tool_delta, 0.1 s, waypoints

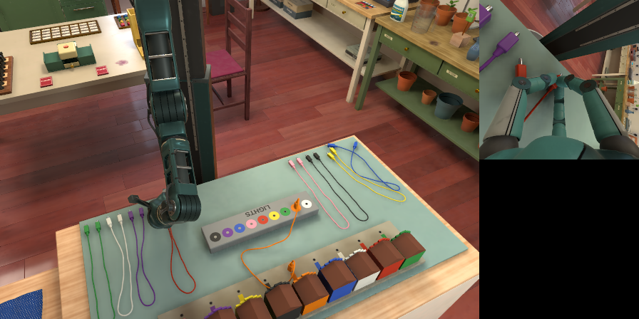R -214 822 661, -11 60 79, 82 -40 42, 4, tips 0 -13 152, 2 1 149, -13 7 152. Base. Camera 1708, 0 70 72, 100 0 0

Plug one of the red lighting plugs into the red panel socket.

R511517461508488499496t500504498i499500500m506496497 B500500500
